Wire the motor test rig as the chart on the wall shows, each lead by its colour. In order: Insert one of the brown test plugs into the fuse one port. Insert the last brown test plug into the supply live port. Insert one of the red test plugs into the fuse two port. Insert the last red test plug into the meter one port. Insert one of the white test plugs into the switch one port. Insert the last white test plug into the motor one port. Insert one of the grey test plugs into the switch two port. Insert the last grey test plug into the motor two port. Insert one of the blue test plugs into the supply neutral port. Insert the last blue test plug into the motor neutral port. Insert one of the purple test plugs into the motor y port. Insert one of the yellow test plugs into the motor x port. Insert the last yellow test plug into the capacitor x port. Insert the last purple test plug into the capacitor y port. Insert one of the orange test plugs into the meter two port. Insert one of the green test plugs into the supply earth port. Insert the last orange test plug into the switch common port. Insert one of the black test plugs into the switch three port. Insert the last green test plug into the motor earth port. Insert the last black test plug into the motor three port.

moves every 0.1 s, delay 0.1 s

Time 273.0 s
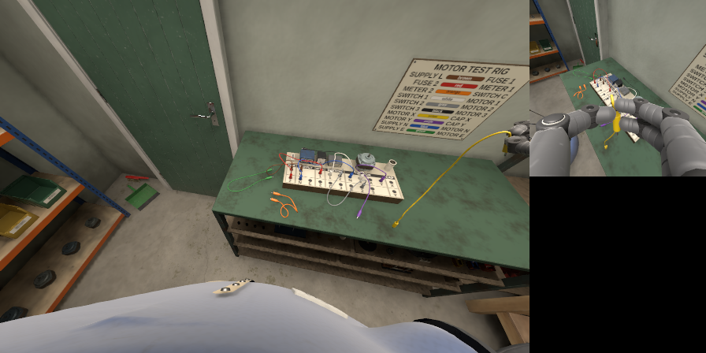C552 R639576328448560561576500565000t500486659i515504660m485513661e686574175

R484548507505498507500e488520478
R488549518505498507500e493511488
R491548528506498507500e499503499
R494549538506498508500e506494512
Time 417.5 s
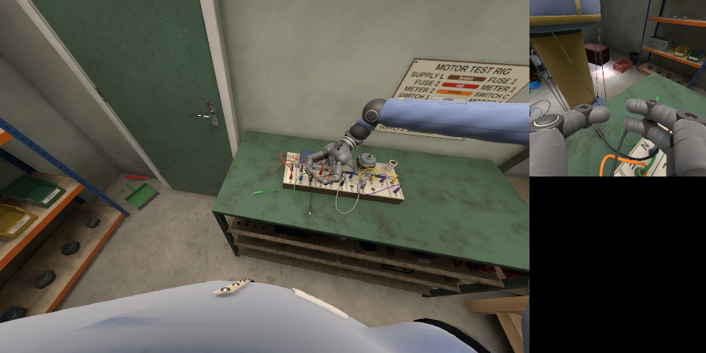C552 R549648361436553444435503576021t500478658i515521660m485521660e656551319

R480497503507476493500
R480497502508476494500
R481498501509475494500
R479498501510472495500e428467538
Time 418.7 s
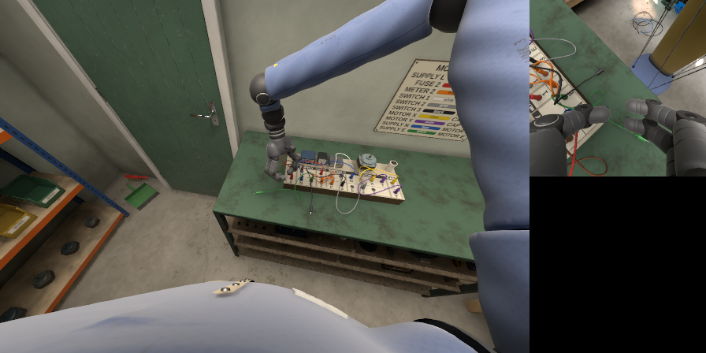C552 R518649364524594476429500430021t500478658i515521660m485521660e583507352

R461516501512451520500
R459522502508452521500
R458528503504456521500e516522504
R458532504502461520500e514529506
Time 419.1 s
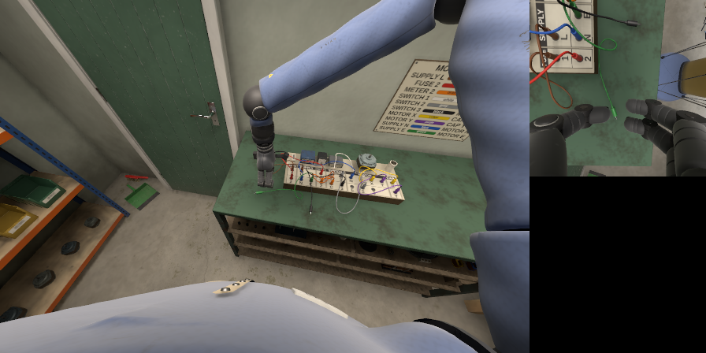C552 R499659366503600499495499400021t500478658i515521660m485521660e583509352

R467527503500472515500e510530507
R477520502499481510500
R487510501500491506500
hold
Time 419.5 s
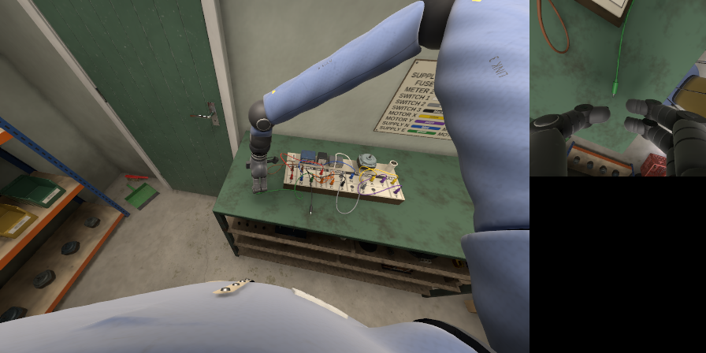C552 R489669367489599497527500404021t500478658i515521660m485521660e585518354

R499499499500500501500
R499499499
R499500500
R502507501500502500500
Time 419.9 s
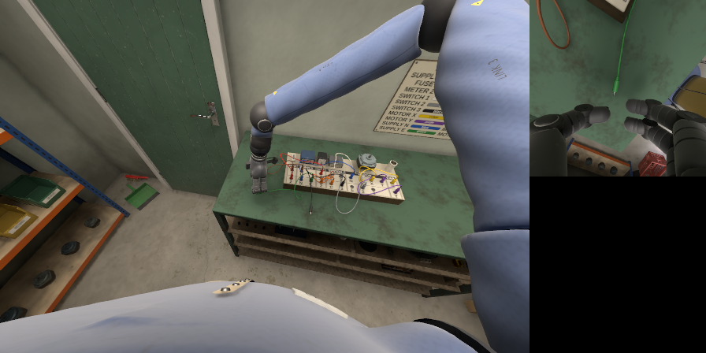C552 R489669367488599497527500404021t500478658i515521660m485521660e585519355

R507516503500504500500
R513526505500506500500
R517534506500508500500e511528503
R513535505500507500500e508527503
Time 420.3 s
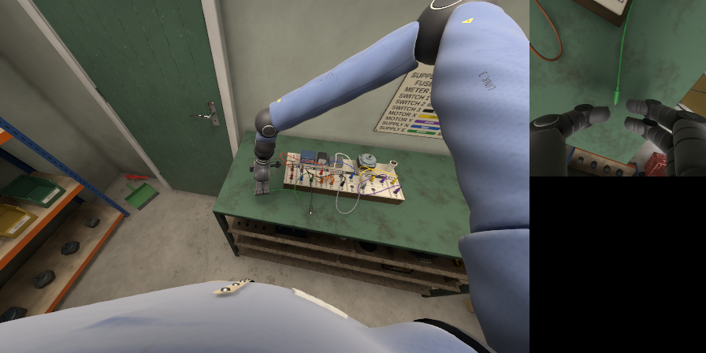C552 R494680369488599497518500402021t500478658i515521660m485521660e589528356

R505528502
R502520500
R499512499501501500500
R499505499
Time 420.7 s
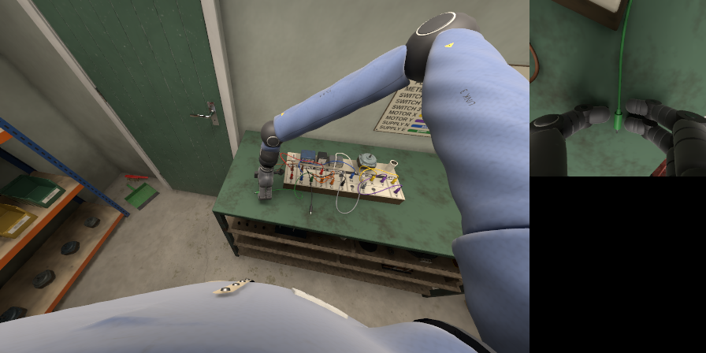C552 R496690370488599498515500401021t500478658i515520659m485521660e589535356

hold
Ri500501502
R499501500i500501503
Rt500502501i500500503m500497500
Rt500505501i500497502m500494500
hold
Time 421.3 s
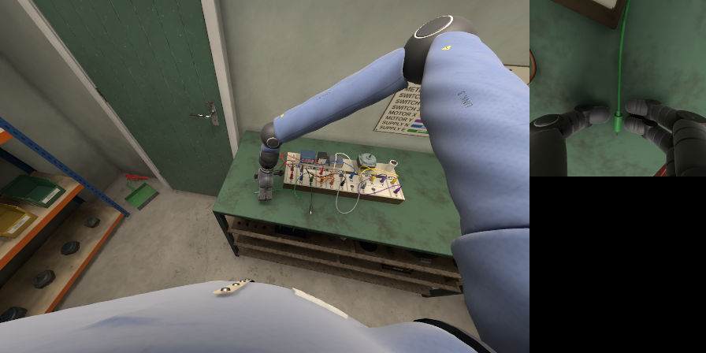C552 R496690370488599498515500401019t500478659i515520659m485520661e589535357

Rt500504500i500496502m500494500
Rt500503500i500497502m500494500
Rt500503500i500497502m500494500
Rt500498500i500497501m500499499
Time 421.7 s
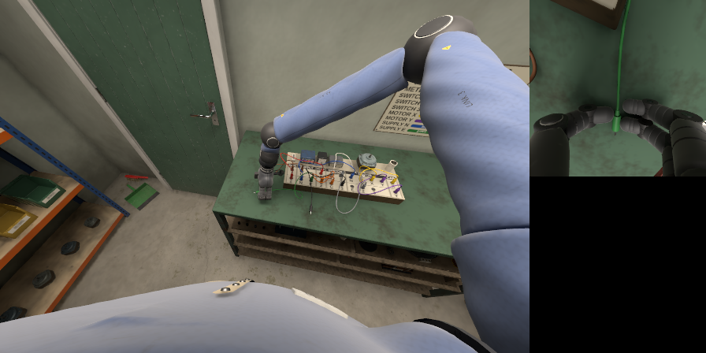C552 R496690371488599498515500401008t500483659i515515659m485513661e589535357

Rt500498500i500497501
Ri500497501m500501499
Ri500497502
Ri500497502
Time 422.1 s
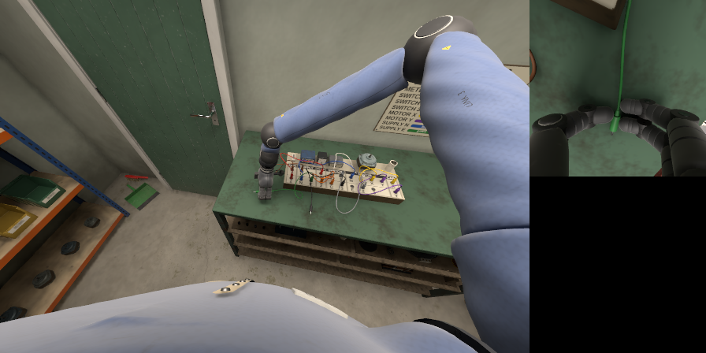C552 R496690370488599498515500401007t500482658i515512658m485513660e589535357

Ri500497502
Ri500497501
Ri500497501
Ri500497501
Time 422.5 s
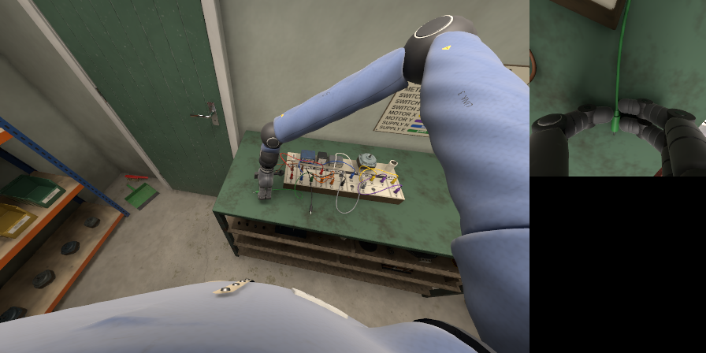C552 R496690370488599498515500401006t500482658i515509659m485513660e589535357

Ri500497501
Ri500497501
Ri500497501
Ri500497501
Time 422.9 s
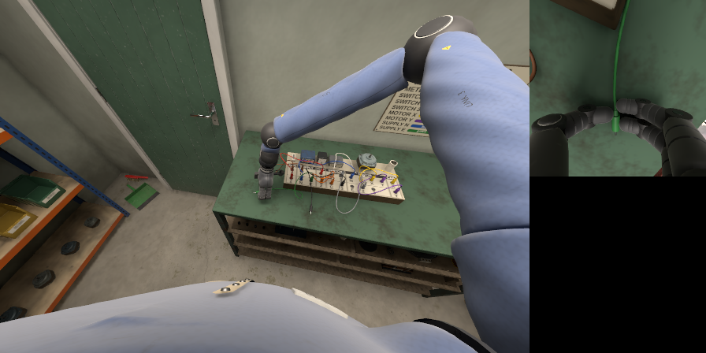C552 R496690370488599498515500401005t500482658i515506659m485513660e589535357

Rt500502500i500501501
Rt500504499i500500501m500497499
Rt500506498i500498500m500495498
Rt500507497i500497499
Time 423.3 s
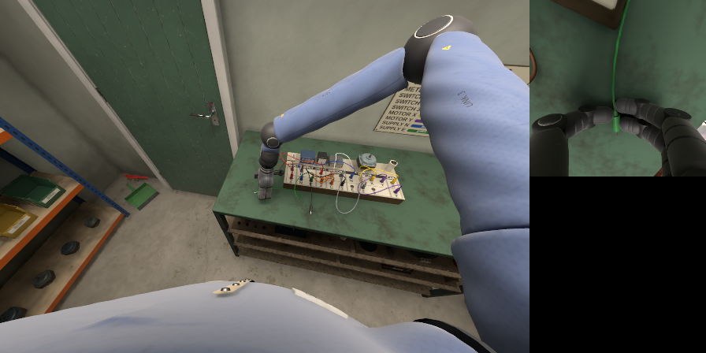C552 R496690371488599498515500401004t500483658i515506659m485513660e589535357

R499499499m500495498
R499496499t500505498
R499491499
R499484499t500503499i500498500m500496499
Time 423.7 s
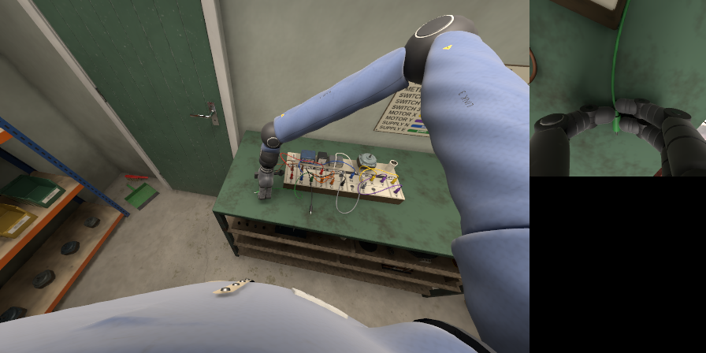C552 R496689370488599498515500401002t500485658i515505659m485513660e590534356

R499476499i500499500
R499469499i500498500e501478496
R499478499
R498491500
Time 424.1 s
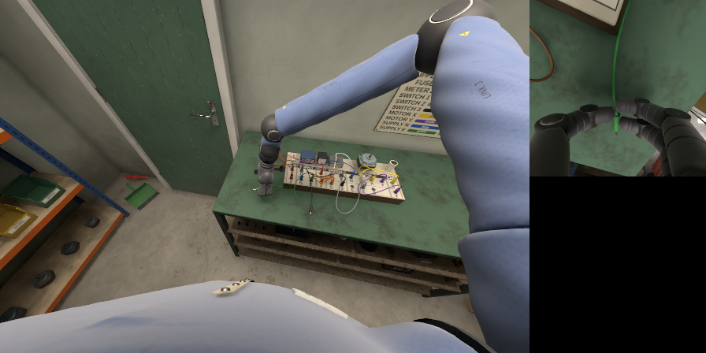C552 R496679370488599499515501401002t500485659i515506660m485512661e591526355

R499499499
hold
hold
R499490499500502499500
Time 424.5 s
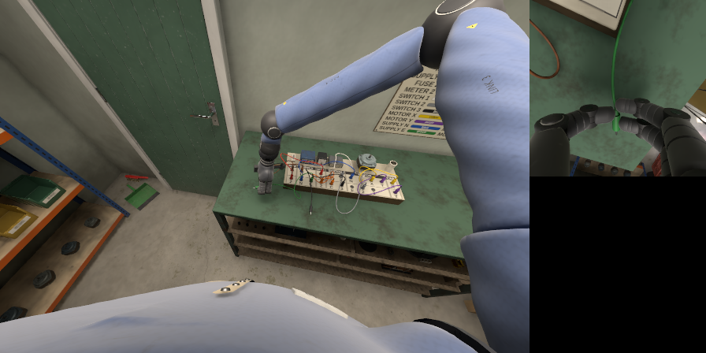C552 R496678370488599498515500401002t500484659i515506660m485512661e591526355

R499477499500505499500
R499461499500510500500
R500448499500514500500e513470488
R503440499500518500500t500504498m500496498e515463484
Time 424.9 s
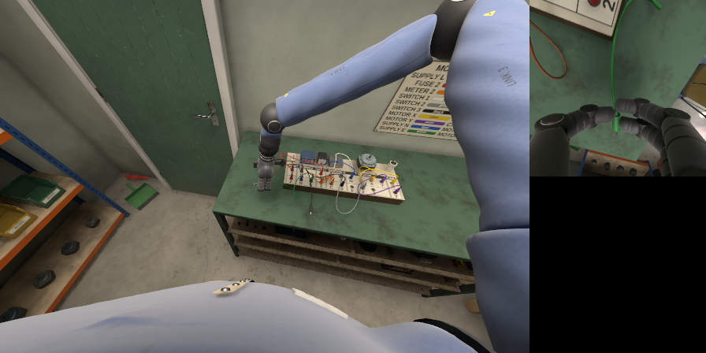C552 R496669370488599499506500400002t500484659i515506660m485512661e594521352

R507437499499522499500i500497499m500495498e520464482
R514438499499527499500t500505497i500497498m500495497e525466479
R522441499499532499500t500506497i500496498m500494497e530468476
R531448498499537499500e532472474
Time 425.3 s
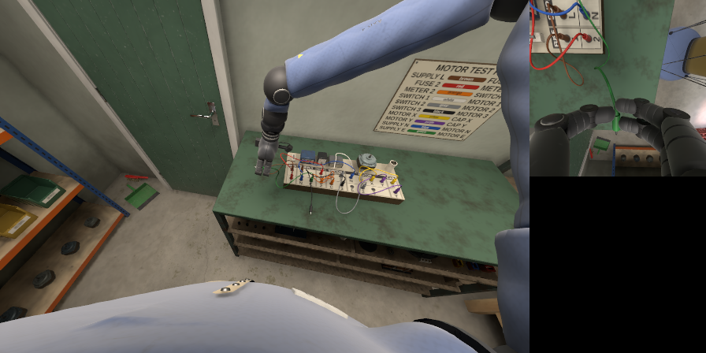C552 R502638370489599505466501406002t500485659i515505660m485512661e606500341

R538454499498542498500t500507497i500495498m500493497e532476474
R544465499496546496500e528484478
R547477499493548495500i500495497e523493483
R550487500489549495500t500507496e525501486
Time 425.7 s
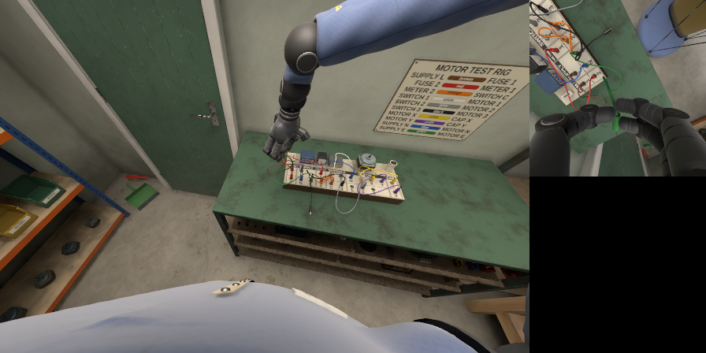C552 R520620370495600506415499447001t500485659i515504660m485512661e620491331

R552494501486549495500e528510488
R554498501483550498500e536519486
R555500501481549501500e544524481
R554500500481546504500e549525475
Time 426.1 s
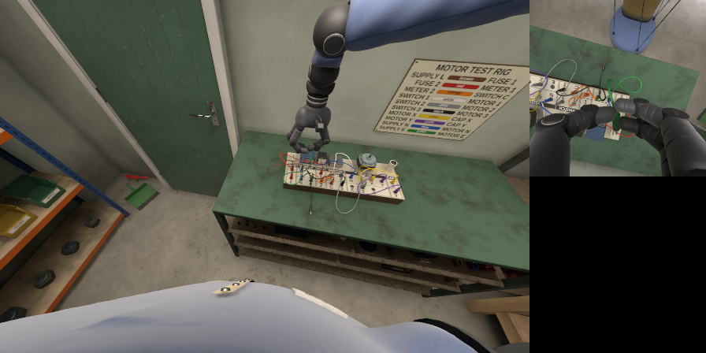C552 R544617370495599486402498521001t500485659i515504660m485512661e637498322

R550500499483542507500e553530469
R545500499485538509500i500496498e556536463
R540500499488535510500t500506497m500494497e555539458
R538500499490533511500m500493497e553541453
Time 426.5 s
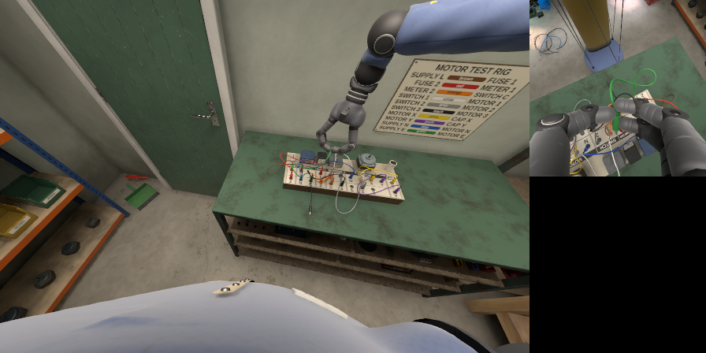C552 R565617369469591473434500575001t500485659i515504660m485512661e661512305

R535500498492530512500t500507496i500495497m500492496e550541448
R532501497494527513500i500496497m500493496e545541445
R530501497495527513500e541541441
R529502497496526513500i500495497e536539439
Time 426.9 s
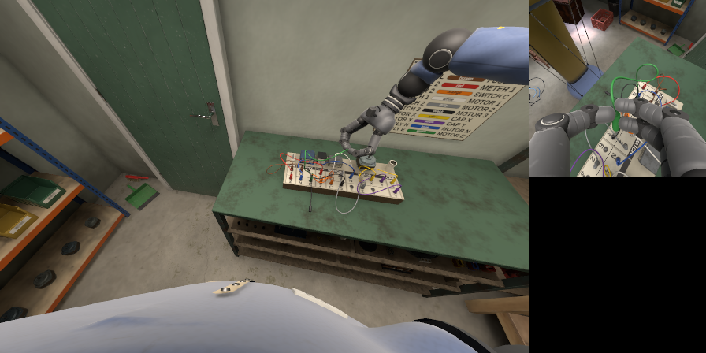C552 R580618369442580483474502596001t500485659i515504660m485512661e680530281

R527504497498525514500e533539435
R526506497500524515500
R525507497501524514500
R524511497502525515500
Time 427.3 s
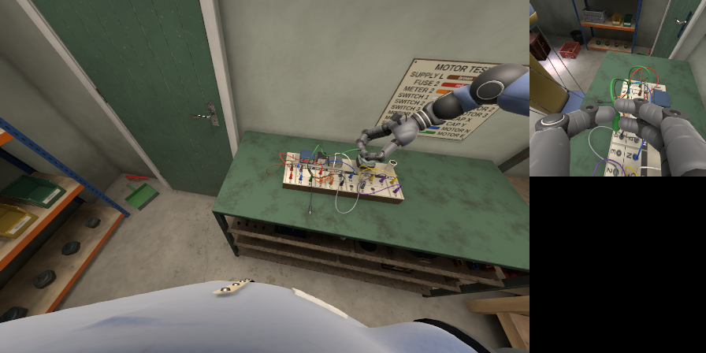C552 R592620369425565506511504599001t500485659i515504660m485512661e692545253

R523519496504527517500
R523524495506527517500
R520527496508525517500
R513533497509521516500
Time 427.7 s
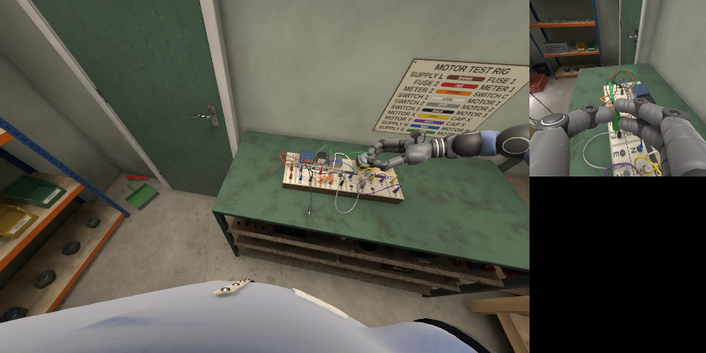C552 R602628369420545540547506588001t500485659i515504660m485512661e696558226

R508538498509518514500
R504541499509515513500e499517499
R500547500509510511500e498522517
R496548502508506509500e497526530
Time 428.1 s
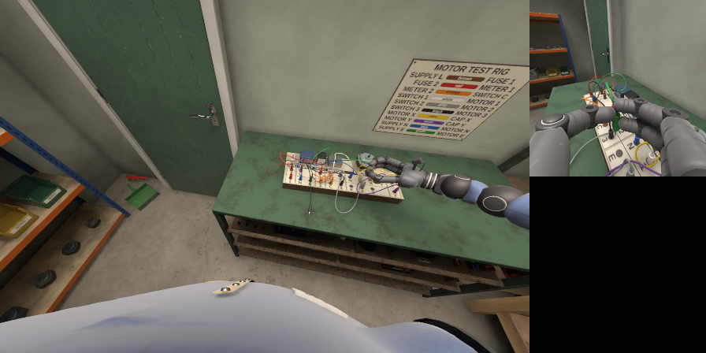C552 R607646369426523563566508575001t500485659i515504660m485512661e695566225

R491540504505503506500
R489529506503501502500
R490518505
R493509502t500506497i500497498m500494497
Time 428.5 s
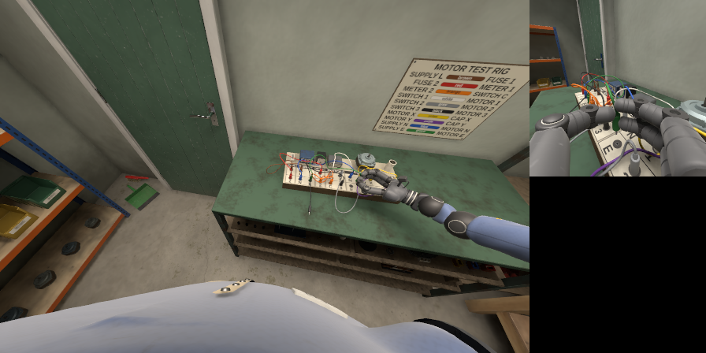C552 R604661371426513566568508573001t500485659i515504660m485512661e694574235

R495502500t500504498i500498499m500495498
R498500500
R499499500
hold
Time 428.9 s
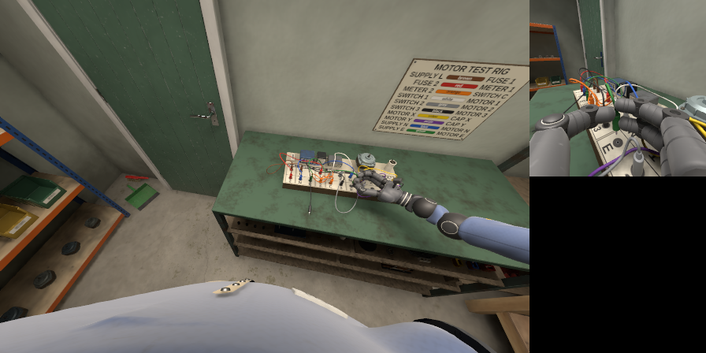C552 R604663372427513567568508573001t500485659i515505660m485512661e694574236

R500499499
R503503497499500501500
R505507497498501501500
R502506499
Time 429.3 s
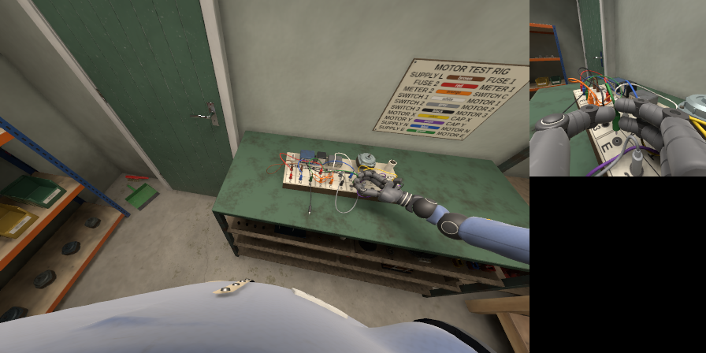C552 R605665372427514567568509573001t500485659i515505660m485512661e694575235

R498503501
R496503502
R496503501
R497502500
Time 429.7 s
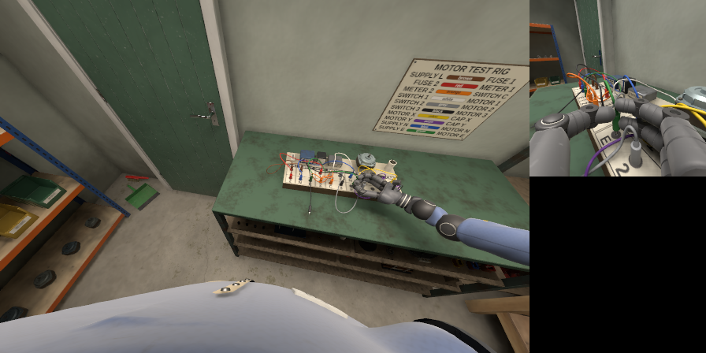C552 R605667372427514567568510572001t500485659i515505660m485512661e693576237

R498502499
R498502499
R499502499
Rt500505497i500497498
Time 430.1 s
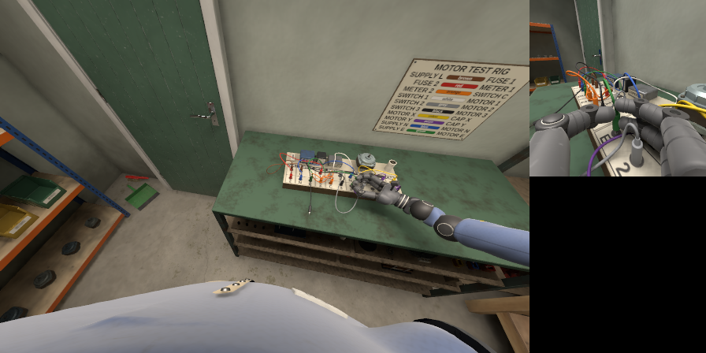C552 R604668372427514567568509572001t500485659i515505660m485512661e693577238

Rm500494497
Rt500506497i500496498
Rt500507496i500496497m500493496
Rt500509495i500494496m500491495
R499501499t500514491i500490493m500487492
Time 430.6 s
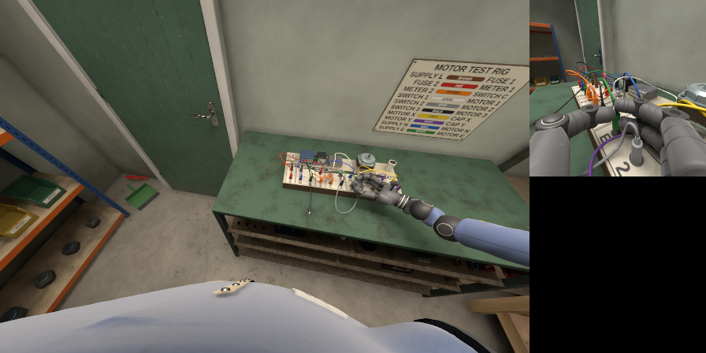C552 R604668372427514567568509572001t500485659i515504660m485512661e693577238

R499502499t500516490i500488493m500485492
R499504499
R499507498t500516490i500489493
R499507498i500489493
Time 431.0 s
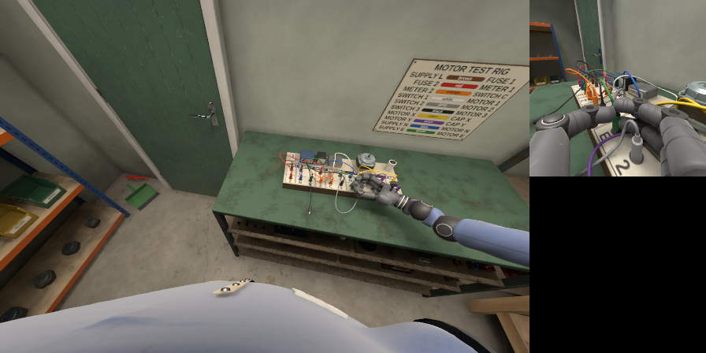C552 R604670373427514567568509572000t500485659i515503660m485512661e693578238

R499508498
R498508499499500500500t500516490m500484491
hold
R499507498
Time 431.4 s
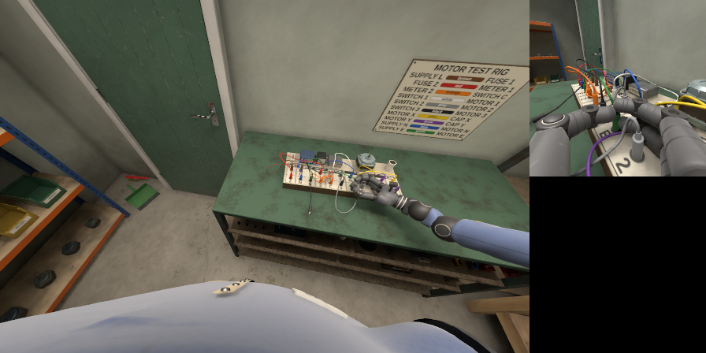C552 R604671373427514567568509573000t500485659i515503660m485512661e693578239

hold
hold
hold
R500502498
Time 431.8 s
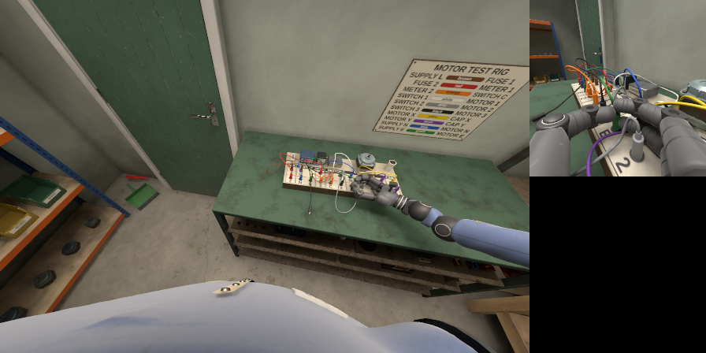C552 R605671373427515567568508573000t500485659i515503660m485512661e693578239

R500499498t500513491i500493494m500488492
R500498498t500504496i500504498m500497496
Rt500495500i500515500m500506498
R501498497t500492501i500517501m500508499
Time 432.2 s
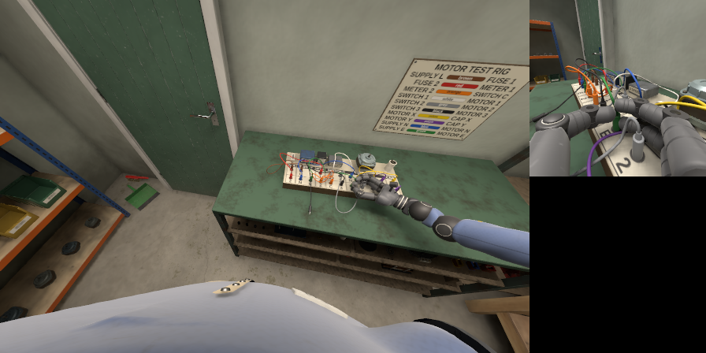C552 R604670372427515567568509573003t500485658i515508659m485513660e693578238

R502498497t500491501i500515501m500509500
Rt500495500i500507501m500509501
Rt500499499m500507500
hold
